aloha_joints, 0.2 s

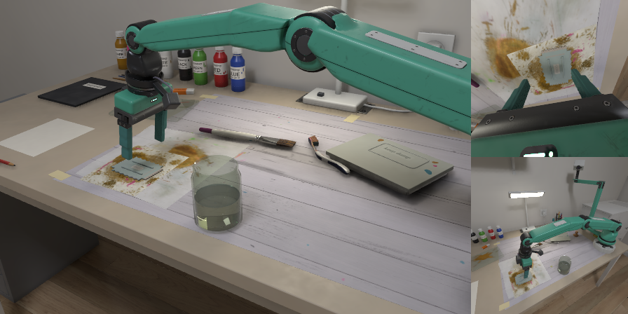R joints 4 71 30 69 -3, 708 -51 54, 18 -1 -98, 2 100 -1, 83. Camera 80 557 448, 50 -74 -45, -84 -54 -3
[0.072, 1.234, 0.524, 1.199, -0.057, 0.75]

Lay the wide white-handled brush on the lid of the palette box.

[0.151, 1.129, 0.667, 1.210, -0.195, 0.75]
